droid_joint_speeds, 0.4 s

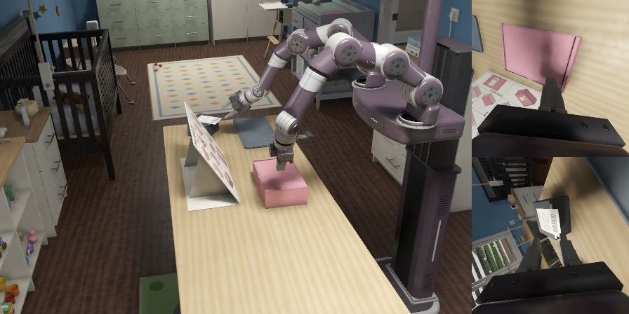R joints 29 53 40 57 12 -26 -97, 606 -509 134, 68 -47 -57, -47 32 -82, 37. L joints 1 49 11 89 40 39 -36, 503 106 160, -1 -40 -92, 3 91 -40, 0. Torso joints 849. Base. Camera 878 1503 961, -14 -87 -47, -98 17 -4

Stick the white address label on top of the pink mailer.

[0.02, 0.28, 0.12, -0.20, -0.16, -0.58, 0.14, 0.60, 0.00, 0.00, 0.00, 0.00, 0.00, 0.00, 0.00, 1.00, 0.000, 0.000, 0.000, 0.000]
